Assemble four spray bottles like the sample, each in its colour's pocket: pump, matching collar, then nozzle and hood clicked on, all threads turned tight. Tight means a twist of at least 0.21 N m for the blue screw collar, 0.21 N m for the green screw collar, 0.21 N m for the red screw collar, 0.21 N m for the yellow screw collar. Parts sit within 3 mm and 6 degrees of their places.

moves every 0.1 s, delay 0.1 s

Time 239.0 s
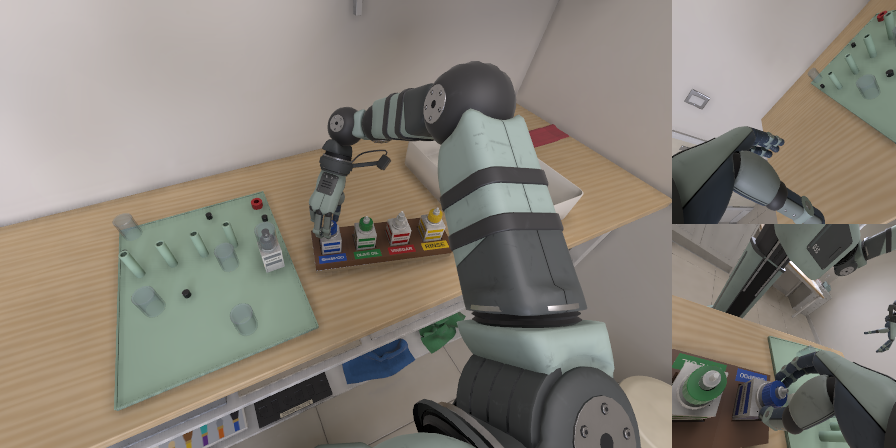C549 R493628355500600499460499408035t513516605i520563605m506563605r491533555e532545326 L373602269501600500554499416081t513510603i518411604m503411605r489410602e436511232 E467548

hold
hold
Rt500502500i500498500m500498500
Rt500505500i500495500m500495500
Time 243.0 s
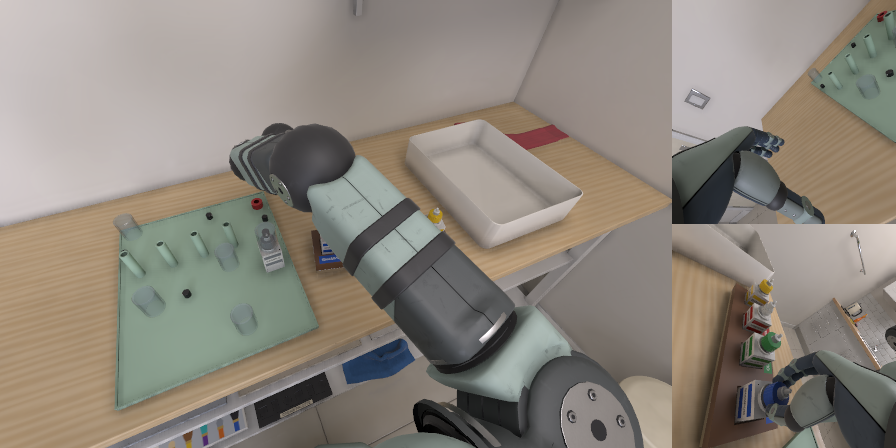C549 R494629356501600499584499445021t508522604i520555605m506557605r491536547e491555312 L373602269501600500554499416081t513510603i518411604m503411605r489410602e436511233 E467548

R502500498500501501500t499500500i499500500m500501500r500499501
Rt499500500i499501500
R501500499500500500500t500500499i500501500m500501500
R501499499500489500500t501500500i500501500m500501500
R501499499500475500500t501498500i500502500m500502500e503481493
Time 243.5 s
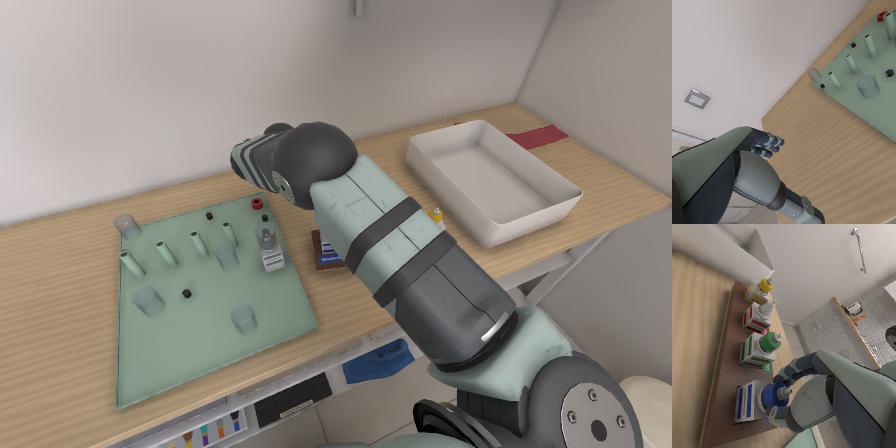C549 R494629356500600499583499445025t507520604i520556605m506559605r491535547e491554312 L373602269501600500553499416081t513510603i518411604m503411605r489410602e436511233 E467548

R502499498500465500500t502494500i500507500m500505500r500500501
R501499498500459500500t503495500r500499504
R501499499500457500500t504497500m499502500r500498505
R501500499500457500500r500499505
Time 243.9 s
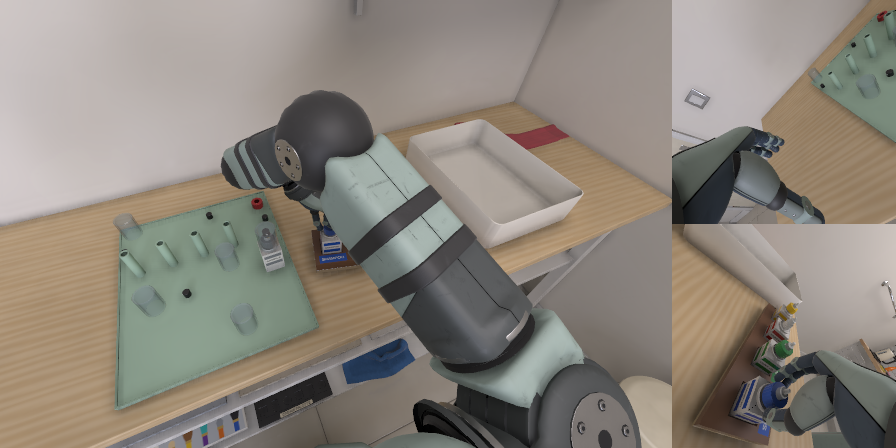C549 R494629355500600498599500490034t509516604i520562605m506563605r491535549e494543309 L373602269501600500554499416081t513510603i518411604m503411605r489410602e436511233 E467548

R501499500500456501500r500500504
R501499500500456501500r500500503
R501499500500460500500
R501499500501466500500
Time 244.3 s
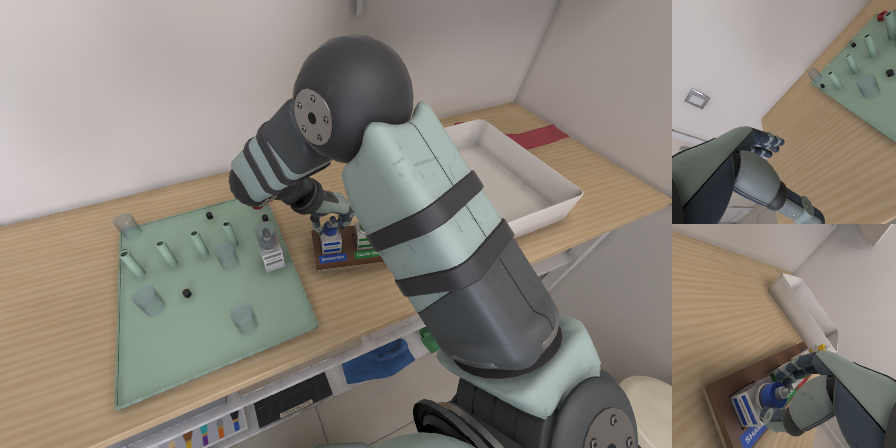C549 R493629355500600498585501553036t512515604i520563605m505563605r491534554e500531304 L373602269501600500553499416081t513510603i518411604m503411605r489410602e436511233 E467548

R501499500501478501500t501500501
hold
R501500500500499500500t501500500
hold
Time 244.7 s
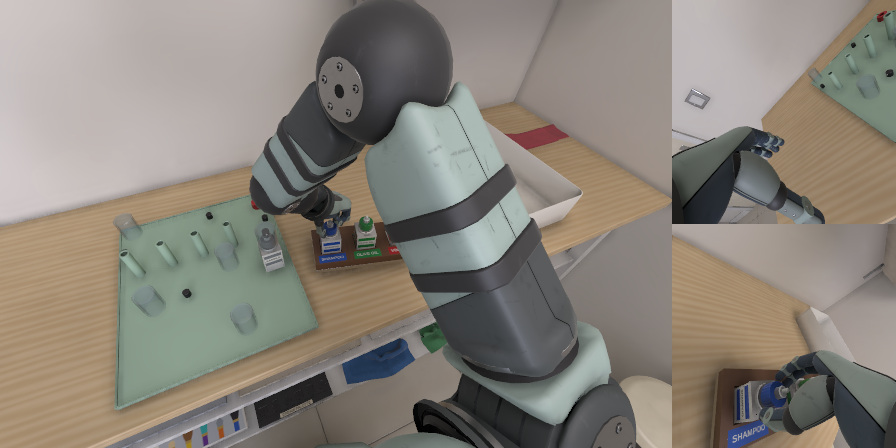C549 R493629355500600498562501578036t512515605i520563605m505563605r491534555e504526302 L373602269501600500553499416081t513510603i518411604m503411605r489410602e436511233 E467548

hold
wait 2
R501500500
R501500500
hold
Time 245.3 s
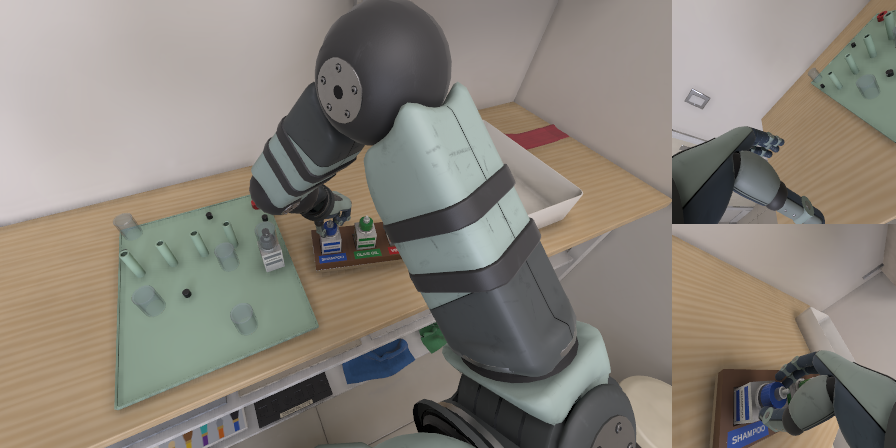C549 R493629356500600498563501578036t513515604i520563605m505563605r491534555e504526302 L373602269501600500554499416081t513510603i518411604m503411605r489410602e436511233 E467548

hold
R501498498t500502500i500497500m500497500
R500497498t500506500i500493500m500494500
R500498498t500509500i500490500m500491500
Rt500510500i500495500m500495500
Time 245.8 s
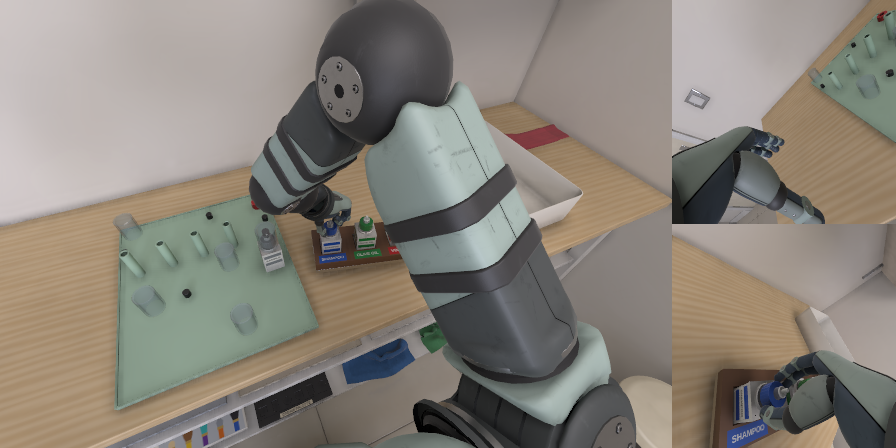C549 R493629355500600498563501578028t513518604i520559605m505559605r491534555e504526301 L373602269501600500553499416081t513510603i518411604m503411605r489410602e436511233 E467548

Rt500499500i500499500m500495500
Rt500505499i499496499m500497499
Rt501515495i498490497m500492496r500500498
R501499499500502500500t503527490i498486495m500489494
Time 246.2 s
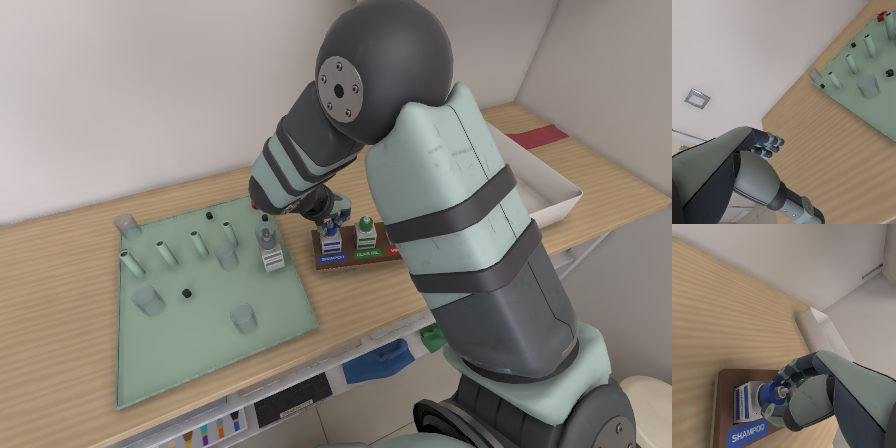C549 R493629355500600498563501578023t513520605i520556606m505555606r491534555e504526301 L373602269501600500553499416081t513510603i518411604m503411605r489410602e436511233 E467548

R501500499500513500500t503528489i498486495m500488494r500500497
R500501499500525500500i498485496m499487495
R500502499500530500500m499487495r500500498
R501502499500529500500t506526490i497486495r500500498
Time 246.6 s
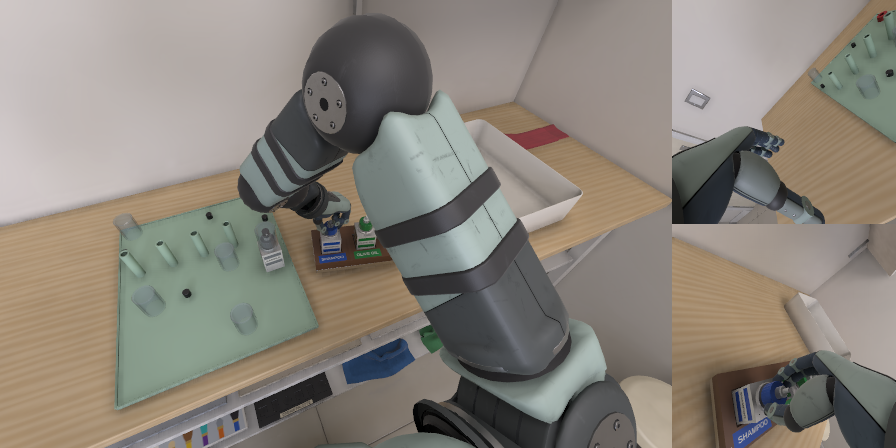C549 R493629355500600498580501560020t509523604i521555605m505555605r491534552e502529302 L373602269501600500554499416081t513510603i518411604m503411605r489410602e436511233 E467548

R502502498500525500500m500486494r500500498
R502502498500522500500t511526491i497486495r500500498
R501501498500517500500
R501501498500512500500t514526490r500501498
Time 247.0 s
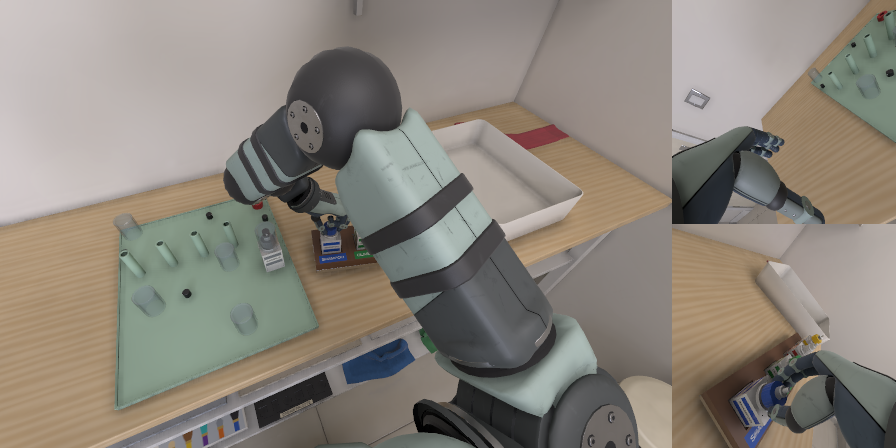C549 R493629355500600499596500529019t506523603i521554605m505554605r491534550e498535305 L373602269501600500554499416081t513510603i518411604m503411605r489410602e436511233 E467548

hold
R501501499499502500500
Rt515525490i496485495r500501499
hold
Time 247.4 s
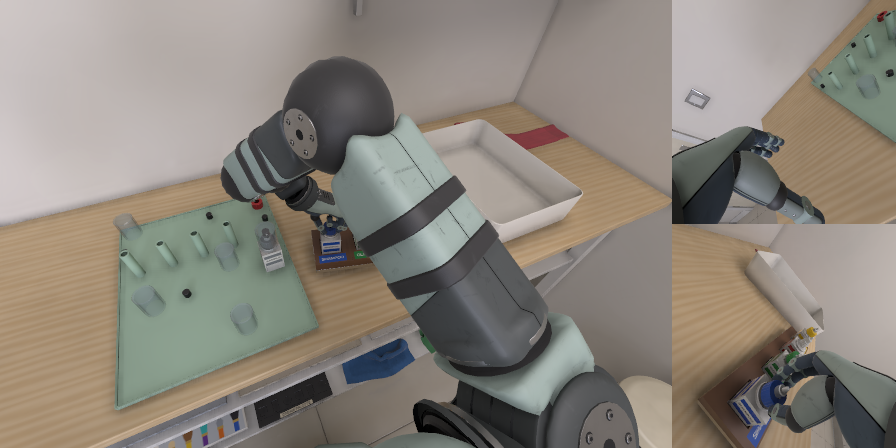C549 R493629355500600499598500522018t506524603i522555605m505554605r491535548e497537306 L373602269501600500554499416081t513510603i518411604m503411605r489410602e436511233 E467548

Rt513519494i497488496m500490496
R501500500t504507499i499496499m500497499
R501499500t499500500i500500499m500501500r500499501
Rt499499500i499500500
Ri500501500m500501500
Rt501499500m500501500
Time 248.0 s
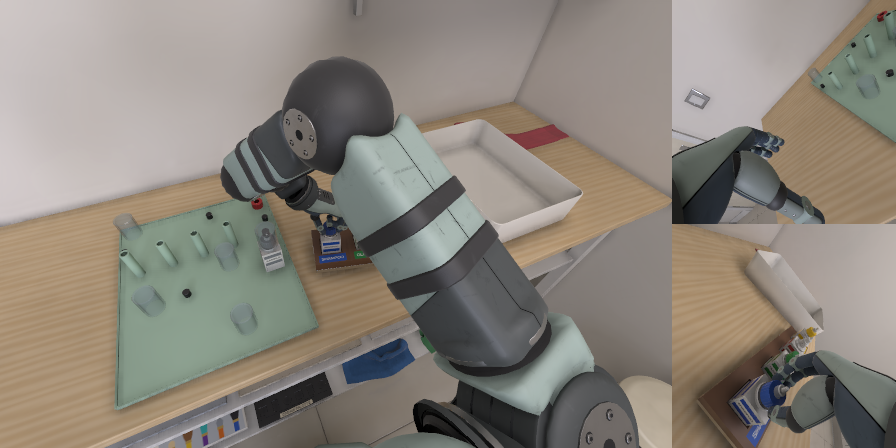C549 R493629355500600498598500522021t505522603i522557605m505556605r491535548e497537306 L373602269501600500554499416081t513510603i518411604m503411605r489410602e436511233 E467548

R501500499500498501500t501497500i500503500m500503500
R501500499500489501500t504493500i499507500m500507500r500500502
R501499500500478500500t506493501m500507500r500499504
R501499499500469500500t505496501i499504500r500499505
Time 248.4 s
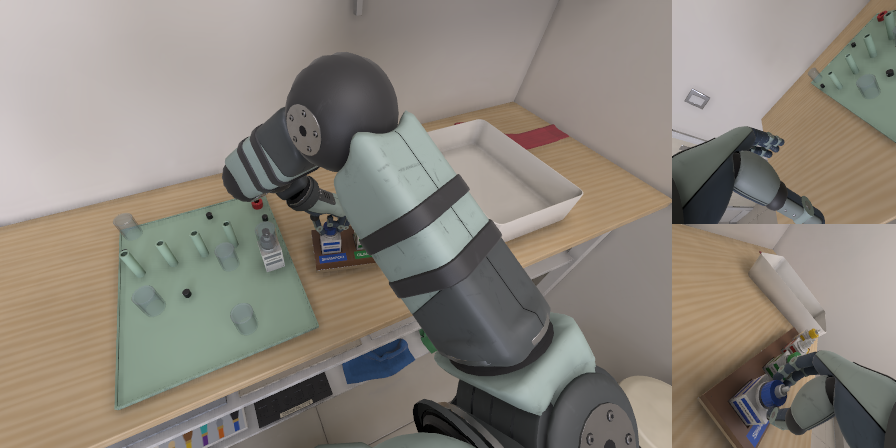C549 R493629355500600498596501528028t506519603i522560606m505559605r491534549e498535306 L373602269501600500554499416081t513510603i518411604m503411605r489410602e436511233 E467548

R501499499501466500500t504499501i499500500m500501500r500500504
R501499499501468500500r500500503
R501499500500473500500
R501499500500484500500t501500500
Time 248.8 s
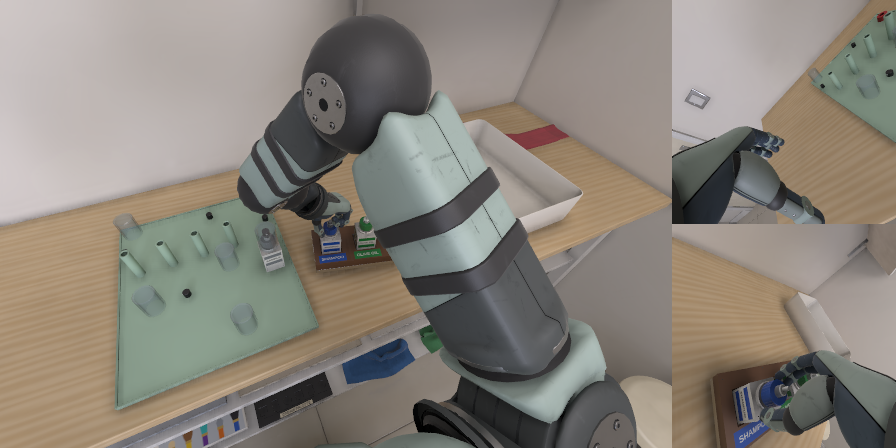C549 R493629355500600499573501569035t511515604i521563606m505563605r491534554e502528302 L373602269501600500553499416081t513510603i518411604m503411605r489410602e436511233 E467548

R501500500500494500500r500500501
hold
hold
R501498499t500502500i499497500m500499500
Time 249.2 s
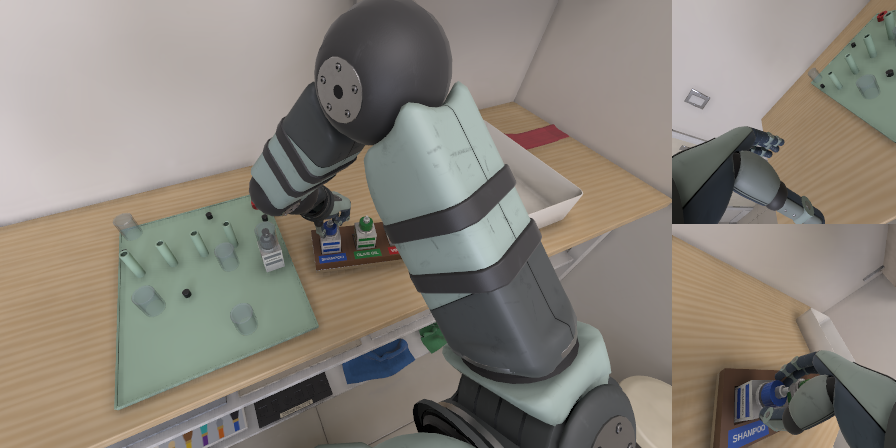C549 R493629355500600499561501579035t512516604i520563606m505563605r491534555e504526301 L373602269501600500553499416081t513510603i518411604m503411605r489410602e436511233 E467548

Rt500505500i499494500m500495500
Rt500509500i500494500m500492500
Rt500510500i500494500m500490500
Rt500502500m500495500
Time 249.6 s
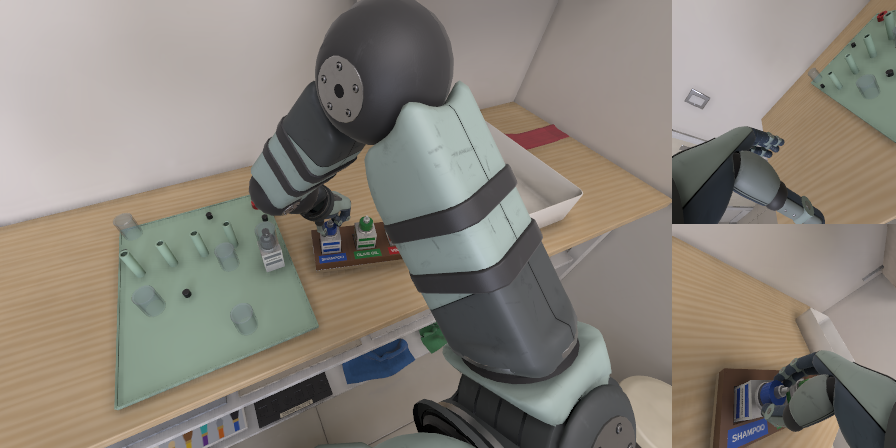C549 R493629355500600499562501579025t512521605i520558606m505557605r491534556e504526301 L373602269501600500554499416081t513510603i518411604m503411605r489410602e436511233 E467548

Rt501505499i499496499m500499499
Rt502516495i499491497m500494497r500500498
R501500499500502500500t503527490i498487496m500490495
R501500499500514500500t503529489i498486495m499488495r500500497
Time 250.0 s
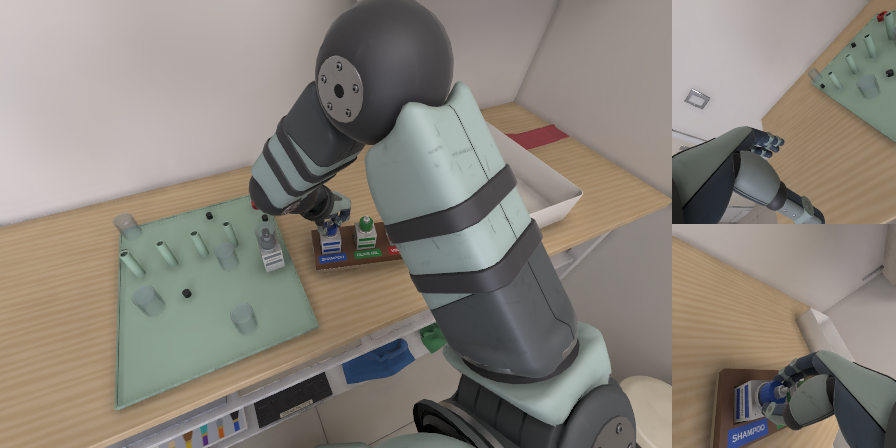C549 R493629355500600498562501578022t512522605i520556606m505556605r491534555e504526301 L373602269501600500554499416081t513510603i518411604m503411605r489410602e436511233 E467548

R501501499501525501500t503528489i498484495m499487495
R500502499501529500500r500500498
R501502499500529500500t507527489r500500498
R502501499499526500500m500486494r500500498
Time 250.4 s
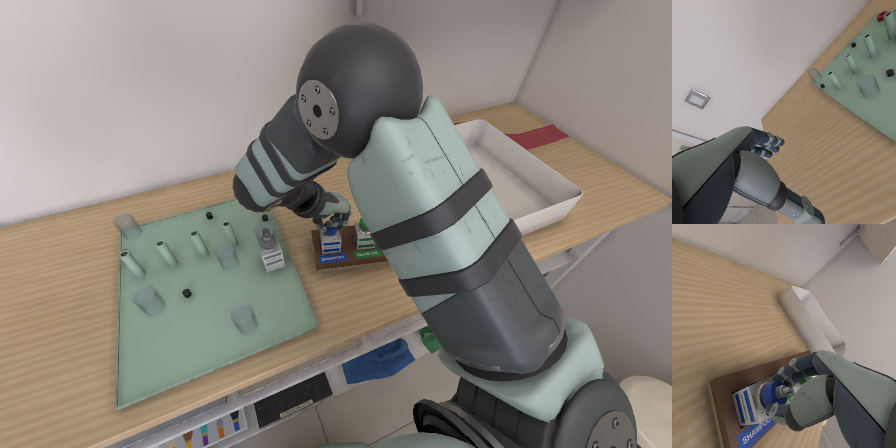C549 R493629355500600500585500553019t507524604i521555605m504556605r491534552e501530303 L373602269501600500554499416081t513510603i518411604m503411605r489410602e436511233 E467548

R502501498499522500500t511527489r500500498
R502501498500517500500t513526489r500500498
R501501499500511500500
R501501500500506500500t514526490i496485495r500501498
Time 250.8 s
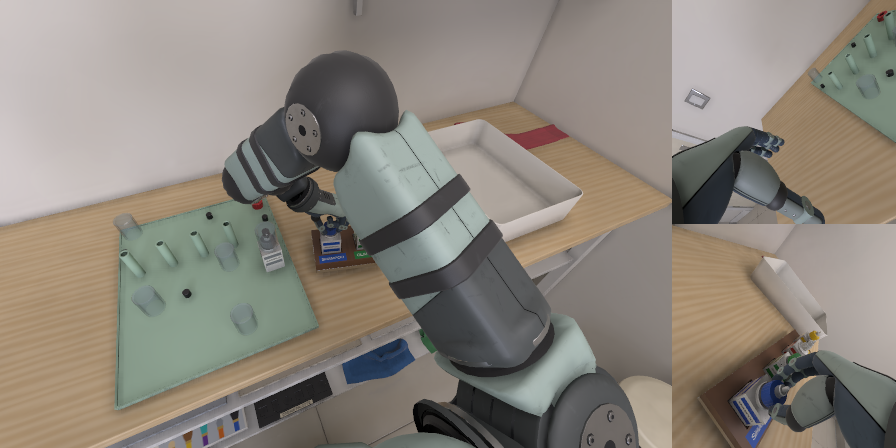C549 R493629355500600499597500526017t505525603i522555605m505554604r491534549e498536306 L373602269501600500554499416081t513510603i518411604m503411605r489410602e436511233 E467548

hold
Rt516526490i496484494m500488495
R501500500
Rt513520493i497487496m500491496r500501499
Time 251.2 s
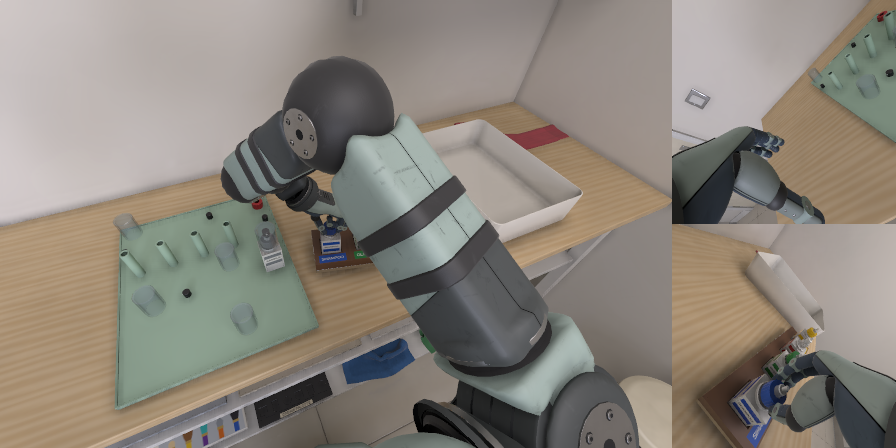C549 R493629355500600499597500523017t506525603i522555605m505554604r491535548e497537306 L373602269501600500553499416081t513510603i518411604m503411605r489410602e436511233 E467548

Rt503507499i499495499m500498500r500501500
Rt496499500i500499500m500504501r500500501
Rt496498500r500499501
R501500501t498498500i499499500m500504501r500499500
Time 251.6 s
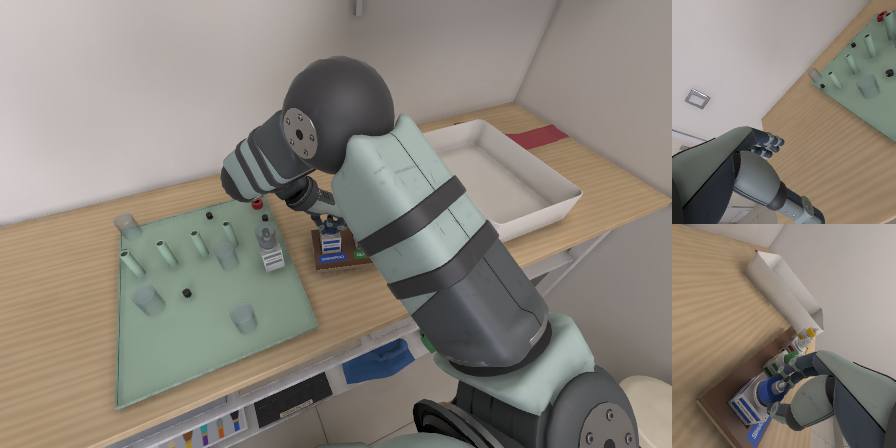C549 R493629355500600499598500522018t507525604i522558606m505553604r491535548e497537306 L373602269501600500554499416081t513510603i518411604m503411605r489410602e436511233 E467548

Ri499500499m500503500
R501499499t500497499i500503499m500504500
Rt502492500i500506499m500507500r500500502
Rt505489501i499509500m500510501r500499505
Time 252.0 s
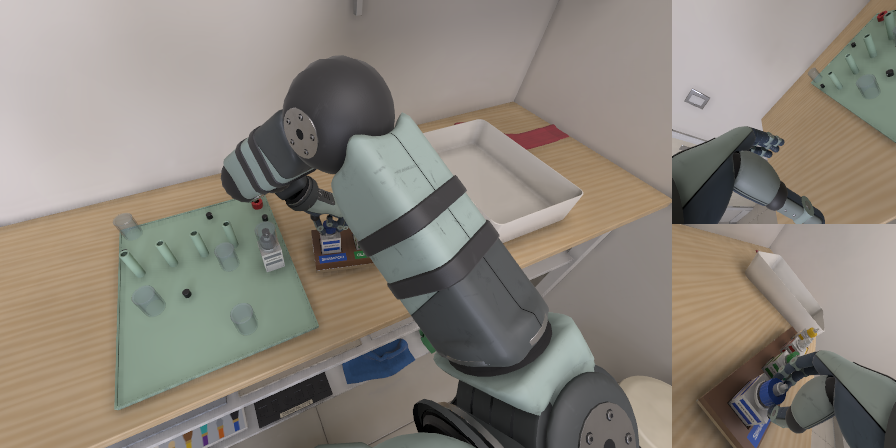C549 R493629355500600499597500522024t505522603i522559605m505557604r491534548e497537306 L373602269501600500554499416081t513510603i518411604m503411605r489410602e436511233 E467548

Rt506491501
Rr500500505
Rt503498500i499501500r500500503
hold
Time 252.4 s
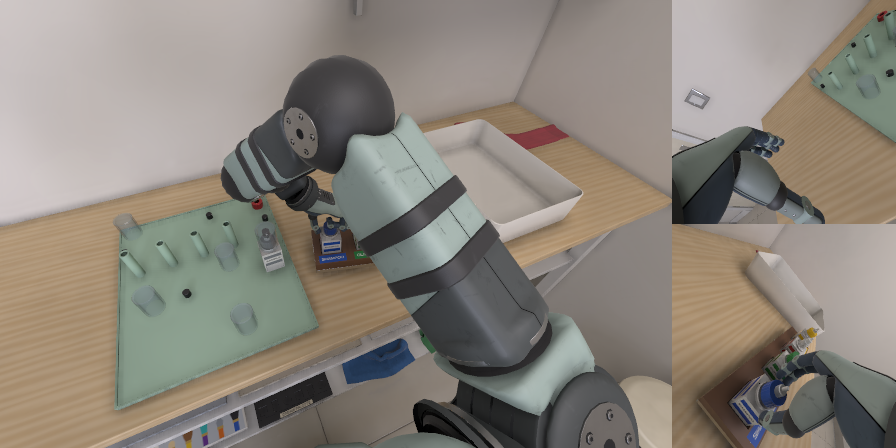C549 R493629355500600499597500522042t511512604i520567605m505566605r492534554e497536306 L373602269501600500554499416081t513510603i518411604m503411605r489410602e436511233 E467548

R501498499r500500501
R501491499
R500483500500498501500
R492477506500490501500
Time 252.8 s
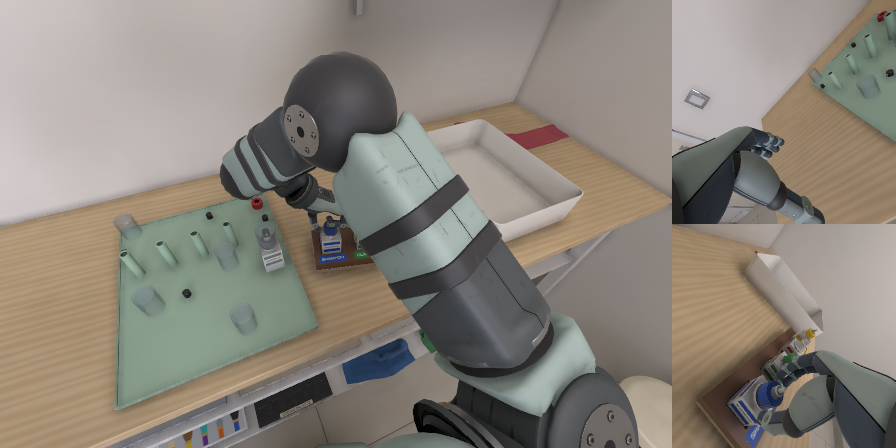C549 R493627355500600499597500523042t512512604i520567605m505566605r492534555e497536305 L373602269501600500553499416081t513510603i518411604m503411605r489410602e436511233 E467548

R483476513500481500500
R473482521500472500500
R466490527500466500500
R463495530500464500500
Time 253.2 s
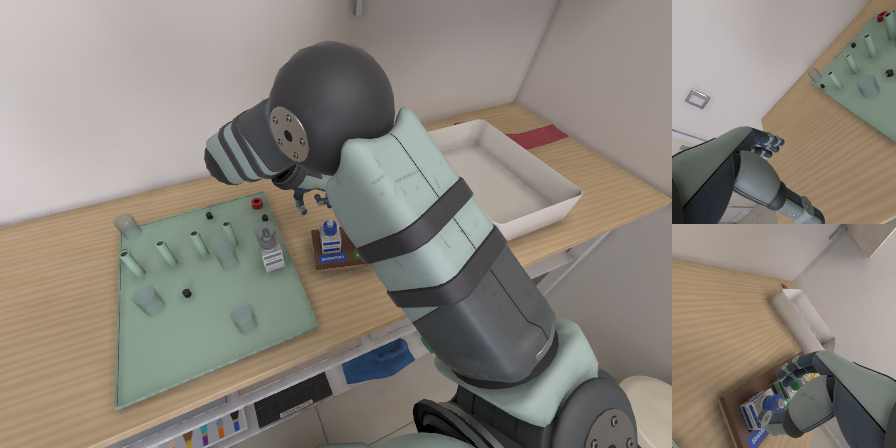C549 R484618362500600499585501553042t512512604i520567605m505566605r492534555e496532301 L373602269501600500554499416081t513510603i518411604m503411605r489410602e436511233 E467548

R462497530500463500500
R463499529500463501500
R463501529500463501500
R464505530501463501500
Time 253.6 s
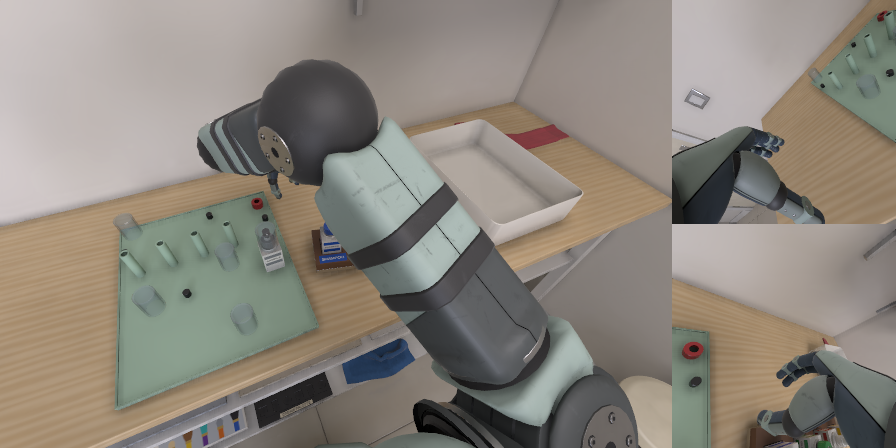C549 R467618375500600498545502589042t512512604i520567605m505566605r492534555e493535301 L373602269501600500553499416081t513510603i518411604m503411605r489410602e436511233 E467548

R464510530501463501500
R464520528500463501500
R467530526500464501500
R476537520500470501500
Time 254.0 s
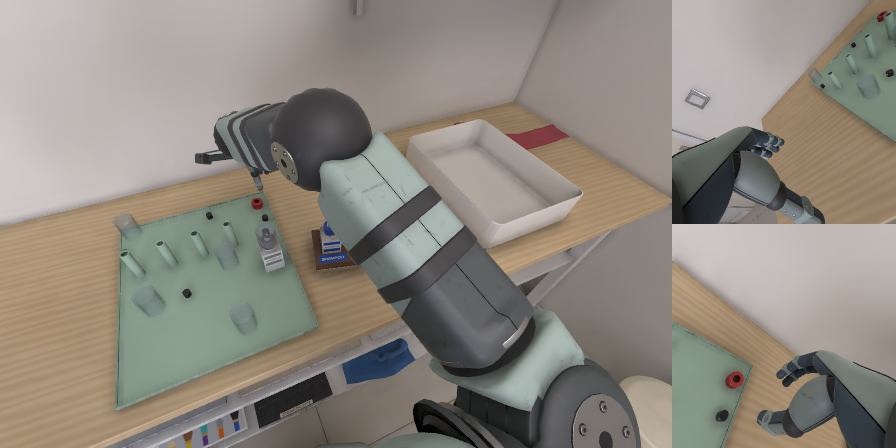C549 R451624388500600498492502600042t512512604i520567605m505566605r492534555e493544308 L373602269501600500554499416081t513510603i518411604m503411605r489410602e436511233 E467548

R485539513500478501500
R493533506500486501500
R499524502500492501500
R501512499501496501500
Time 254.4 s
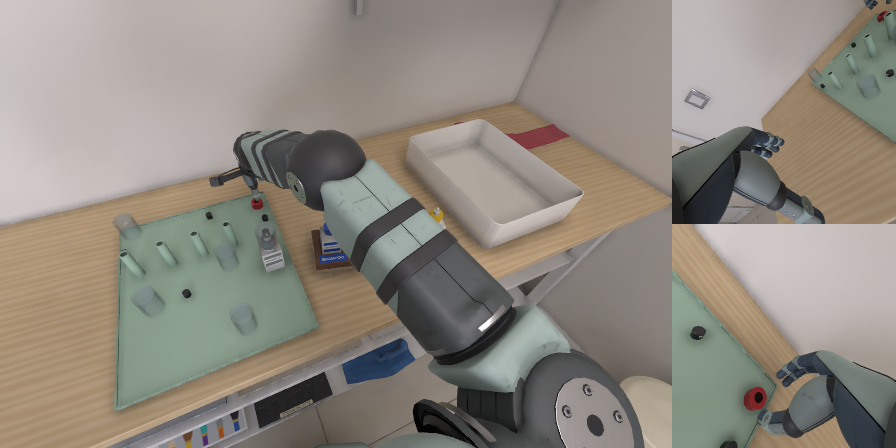C549 R445639393500600498463502593042t512512604i520567605m505566605r492534555e494559316 L373602268501600500554499416081t513510603i518411604m503411605r489410602e436511232 E467548

hold
R501499499500500500500
hold
hold
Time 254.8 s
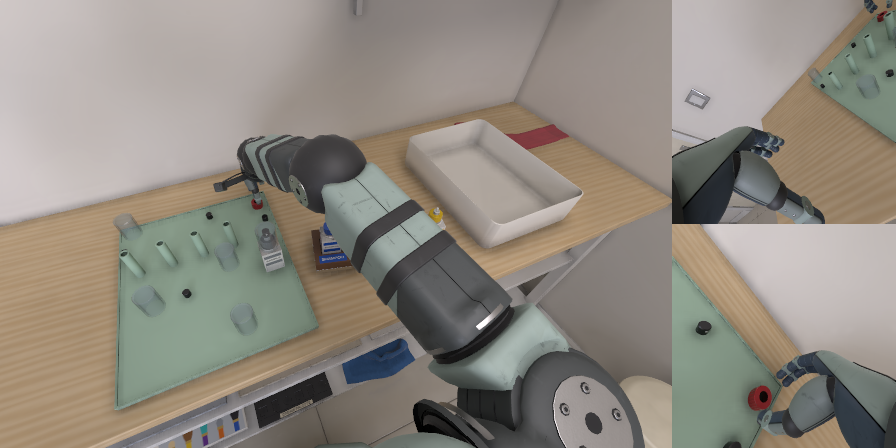C549 R445641393500600498461502592042t512512604i520567605m505566605r492534555e494561317 L373602269501600500554499416081t513510603i518411604m503411605r489410602e436511232 E467548

R500507499
R500514499501500501500
R500517499
R500515499
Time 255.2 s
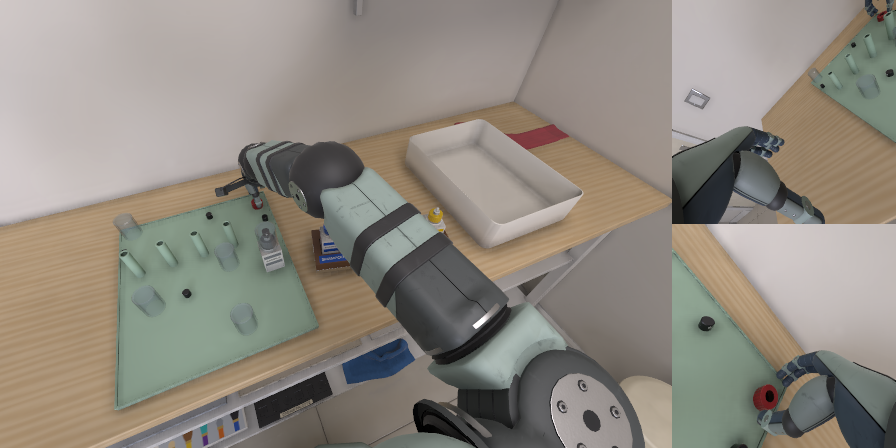C549 R445645393500600499461501592042t512512604i520567605m505566605r492534555e494564318 L373602269501600500553499416081t513510603i518411604m503411605r489410602e436511232 E467548

R501509499
hold
hold
hold
hold
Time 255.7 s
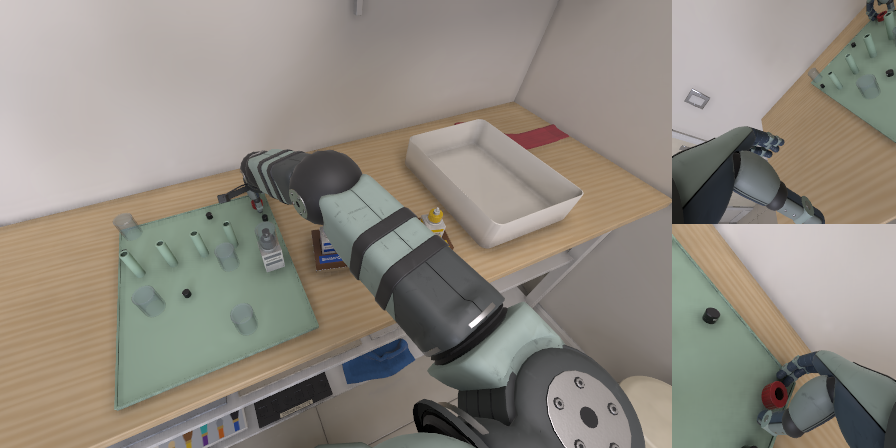C549 R445649393499600499461501592042t512512604i520567605m505566605r492534555e494567318 L373602269501600500553499416081t513510603i518411604m503411605r489410602e436511232 E467548

hold
Rt500504500i500497500m500496500
Rt500505500i500495500m500495500
R501498498500501500500i500495500m500495500
Rt500504500i500495500m500495500
Rt500504500i500495500m500495500
